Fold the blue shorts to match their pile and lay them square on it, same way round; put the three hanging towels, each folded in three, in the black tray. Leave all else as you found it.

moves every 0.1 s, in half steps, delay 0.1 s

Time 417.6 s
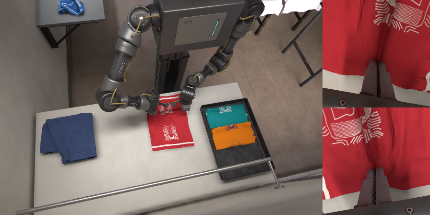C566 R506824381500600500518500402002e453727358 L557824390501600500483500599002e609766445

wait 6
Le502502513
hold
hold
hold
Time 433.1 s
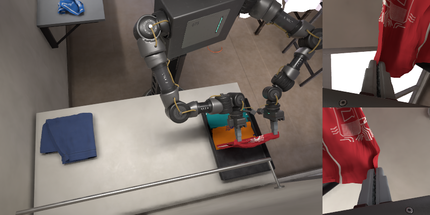C566 R619762319519554418505416446002e534725344 L670762329520554418495584554002e697689426

R503508473501498502500 L504508475501498502500
R505510472502500503500 L504510475502500503500
R506512474 L504512475
R505514477501500504500 L506516474502500503500
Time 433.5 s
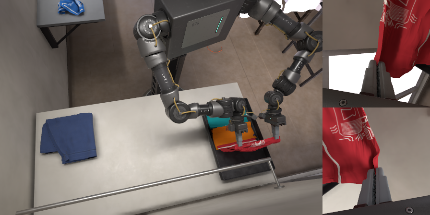C566 R620764313519555419507417445002e534724344 L671764323519555419493583555002e695690423

R505516477501500504500 L506518474502500503500e485506479
R504518475502500503500 L504518475502500503500e485504479
R504520475502498503500 L504518475502500503500
R504520475502498503500 L505520477502500503500
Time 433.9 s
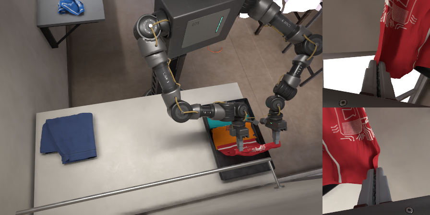C566 R621767308517556419509417444002e536723344 L672767318518556419491582556002e692692418

R505520477502500503500 L505520477502500503500
R505520477 L505520477
R505520477501500502500 L504520475501498502500
R504520475 L505520477501498502500
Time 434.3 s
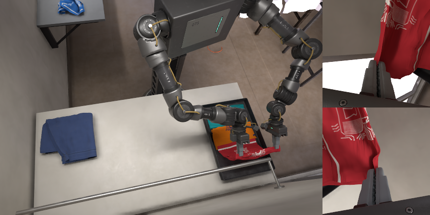C566 R622772302516558420511418443002e538722345 L673772312516558420490581557002e688695415

R504522475503500500500 L504522475501500502500
R503522473 L504524475
R504524475 L504524475
R506526474 L507524473
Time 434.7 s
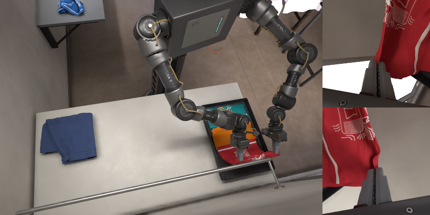C566 R623777297516559421511419442002e541721346 L674777307516559421489581558002e684699411

R505526472501500502500 L506526471
R505526472 L505528472503500500500
R506526474 L506526474
R504526475 L505524477
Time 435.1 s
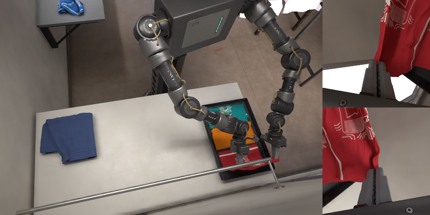C566 R625782291516560421512420442002e546721348 L675782301516560421489580558002e678703406

R505522479 L504522478
R504520482 L503520480
R502514486502500499500 L502516486
R500510490 L503510490
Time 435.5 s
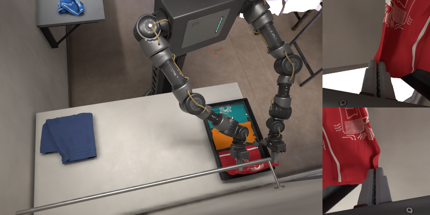C566 R626787286515560421512420442002e552721353 L676787296516560422488580559002e670709402

hold
L499500498
hold
R500500500
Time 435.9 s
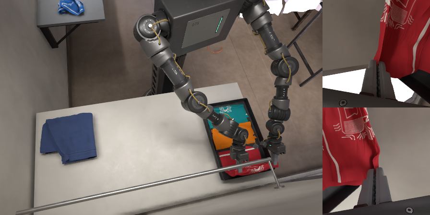C566 R626789284516560422511420441002e553721355 L676789295516560422488580559002e668710401

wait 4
L500500500
hold
hold
hold
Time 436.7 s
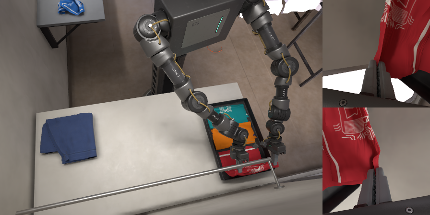C566 R626789284516560422511420441002e554721355 L677789294516560422488580559002e668710401

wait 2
R500500503 L498500504
R499502508501500502500 L497502507
R497504512 L498502511503500500500
R496504515 L498504514
R496506515503500500500 L496504515
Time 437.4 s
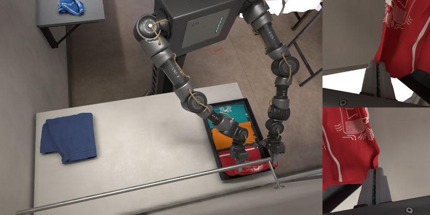C566 R626789286516561422512420441002e553721355 L676789296516561422488580559002e669710401

R496506515 L494506516501500502500e511494505
R496506515503500500500 L497508517503500500500
R497508517 L499508516503500500500
R496510515503500500500 L497510517503500500500
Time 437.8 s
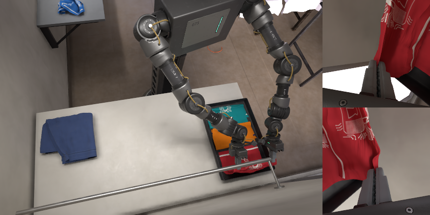C566 R625790289515562423512421439002e550722354 L676790299516562423488579560002e671709403

R497510517 L496510518
R496510518503500500500 L496510518503500500500
R496512518 L496512518
R494512516503500500500 L496512518503500500500
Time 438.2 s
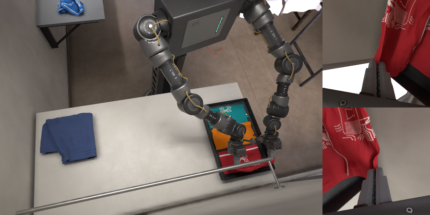C566 R624793293515563424512422438002e549724354 L675793303515563424488578562002e673709405

R496514518 L496514518503500500500
R496514518503500500500 L497514517504500502500
R497516520504500502500 L496516518504500502500
R496516518504500502500 L496516518504500502500
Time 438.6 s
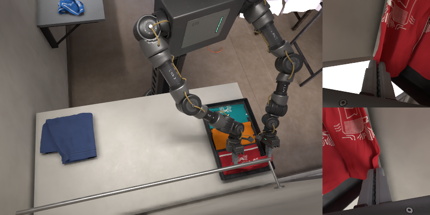C566 R624796296515564425512423437002e547726354 L674796306515565425488576563002e674710406

R497516520506500501500 L497516520504500499500
R496518518 L497516520504500499500
R497516517504500502500 L497516517504500502500
R498512514503500500500 L497512512504500502500
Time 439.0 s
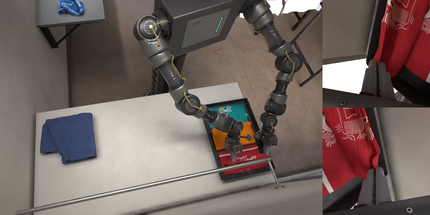C566 R623799300515567427513426434002e547728355 L673799310515567427487574566002e675711408

R497508510503500500500 L497508510
R496506505 L498506504
hold
R500500500
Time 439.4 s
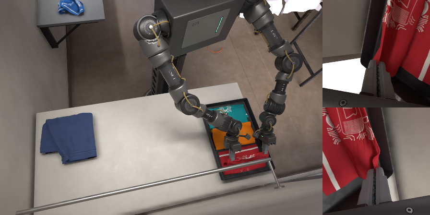C566 R622801302514568428513427433002e547729356 L673801312514568428487573567002e676712409

L500498500
hold
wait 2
R499504506 L499504506
R497510510 L497510510
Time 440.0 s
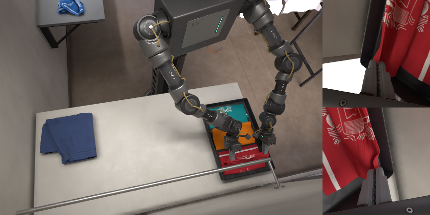C566 R622801302514568428513427433002e547729356 L673801312514568428487573567002e675712409

R496516515503500500500 L496516515503500500500
R497518517 L497516517
R497518517503500500500 L497518517503500500500
R496520518503500500500 L496522518503500500500
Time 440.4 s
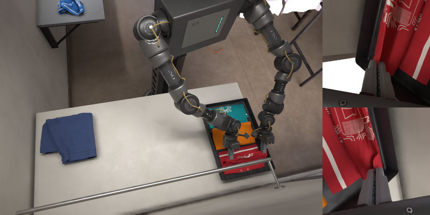C566 R622804305514569429514428432002e547730358 L672804315514569429487572568002e676713410

R496520518503500500500 L497522520503500500500
R496522518503500500500 L497522520503500500500e498504501
R496522515503500500500 L497520517503500500500e496504498
R495522513503500500500 L497522512503500500500e494510502
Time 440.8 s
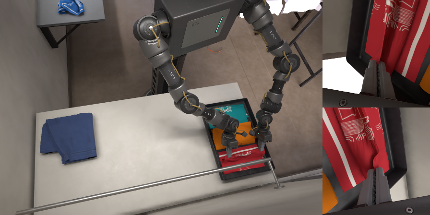C566 R621808309514570430514429431002e547732360 L672809319514570430486571569002e676715411

R498524514503500500500 L496524515503500500500
R496526515503500500500 L496524515503500500500
R498524514503500500500 L498524514503500500500
R497522512503500500500 L498522511503500500500
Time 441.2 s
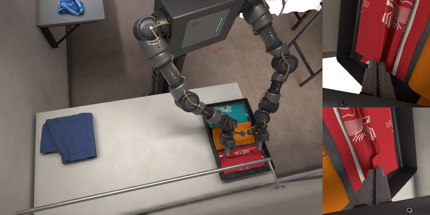C566 R621814312514572432514430430002e548734363 L671813322514572432486570570002e675717412

R497516510503500500500 L497518510503500500500
R497512507 L497514507
hold
L500502503
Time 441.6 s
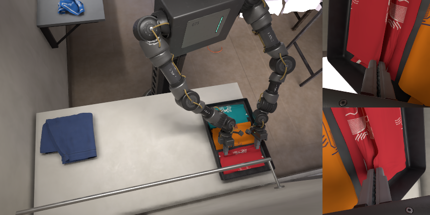C566 R620817313514573433514432429002e549735365 L671817324513573433486569571002e673720412

hold
R500502500
hold
hold
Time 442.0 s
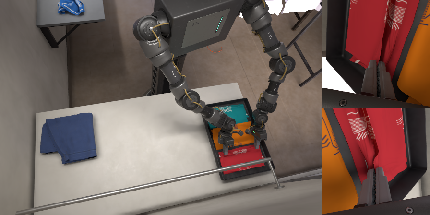C566 R620818314514573433514432429002e549735365 L671818324513573433486569571002e673720412

R500498497500500500510 L500498497502500499510
R499496496501500502515 L501496494502500499515
R501494494 L501496494
R501494494500500500522 L501496494500500500509
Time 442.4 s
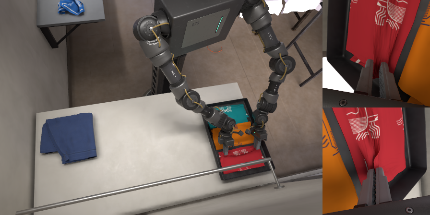C566 R620817313514573433514432428004e549735365 L671817323514573433486568572017e673720412

R501494494 L501494494
R501494494 L501494494
L499496496
R500498500 L499496498
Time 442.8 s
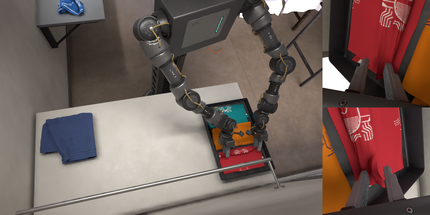C566 R620816312513573433515432428026e549734365 L671816322514573433486568572026e673719411

R499494506 L499494506
R499490508 L500490510
R498484514 L498484514
R496482515 L496480515
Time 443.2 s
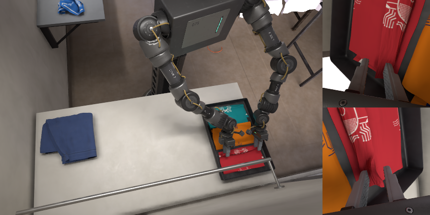C566 R620815313514573433515432428026e548735363 L671815323514573433486568572026e674718412

R494478516 L497478517
R496476518 L494478516
R494474519 L495474521
R496470522500500500503 L494468522498500501503e528472512
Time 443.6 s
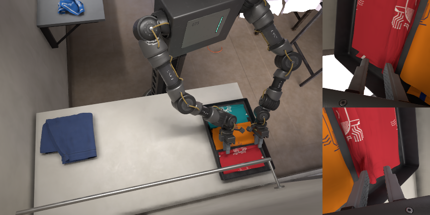C566 R619811316514573433514432428026e543735360 L670811326514573433486568572026e679714415

R496466525e481498484 L496464525
R495460528500500500505 L495462528500500500504
R494460526 L495460528
R494464526 L493462525
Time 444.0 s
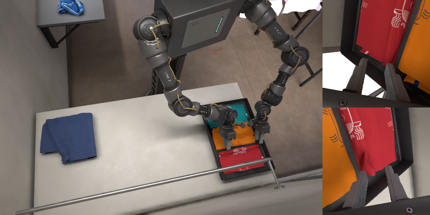C566 R619803322514573433515432428031e539736357 L669803332514573433486568571030e686708418

R495470521 L495470521
R495478513 L496480515
R497488507 L497488507
hold
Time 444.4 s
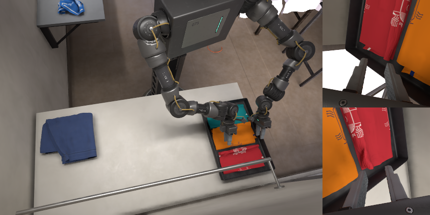C566 R618797326514573433514432428031e536737356 L668797336514573433486569571030e690704422

L500500500
hold
R498500501500500500509 L500500503500500500509
R491494504 L499492508
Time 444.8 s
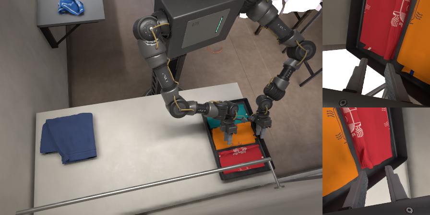C566 R617796326514573433514432428031e536737356 L668796336514573433486568572030e690704422

R481486508499500498516 L497484517500500500516
R473478510498500497500 L497476524497500500500
R467474512498500497508 L498472531497500500508
R461472514498500497500 L496468535497500500500
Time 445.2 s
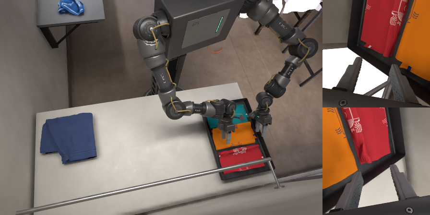C566 R613793328515572433514431429054e532738355 L668793340514572432486569571054e693702425

R459470515498500497508 L497466537497500500507
R456470514498502497500 L496468540497500500500e522478531
R453470514498502497507 L496468540497500500508e522480534
R451472513497500495500 L496468540497500500500e519482533
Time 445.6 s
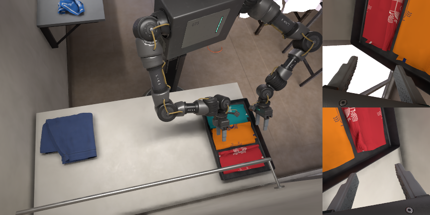C566 R604787331516571431511430430069e522740352 L667786349514571431486571570069e697698431

R451474513497500495506 L496472540497500500506e517486534
R447476511498500497500 L496476540497500500500e516492536
R443478509498500497506 L498478538496500501505e515494538
R434478508497500495500 L498478541496500498500e516496543
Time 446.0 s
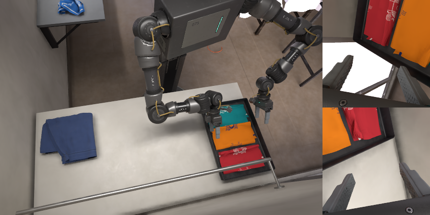C566 R593781334519569430509428431082e511741350 L666780357514569429486572568081e701695439

R425476509495502493505 L498478546496500498506e514496544
R420476508495502493500 L498478548497500500500
R417476508495502493506 L498478546497500500506
R415480509497500495500 L498480546497500500500
